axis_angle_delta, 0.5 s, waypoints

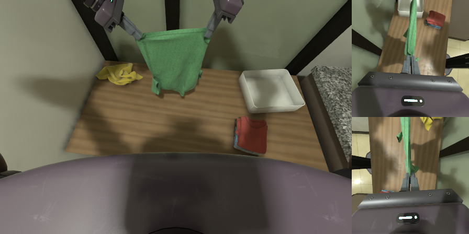R 581 -107 417, 2 32 -95, 100 2 3, 3. L 574 129 414, 4 -61 -79, -100 -3 -2, 2. Base. Head 0 64. Camera 119 0 721, 43 0 -90, 0 -100 0

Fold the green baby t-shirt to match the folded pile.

right position: 1.5 1.4 0.0; rotation: 0.34 -0.70 0.63 4.6; gripper: 0.1
left position: 0.4 1.1 0.0; rotation: 0.20 -0.78 0.59 4.9; gripper: 0.0
base: 0.0 0.0 0.0
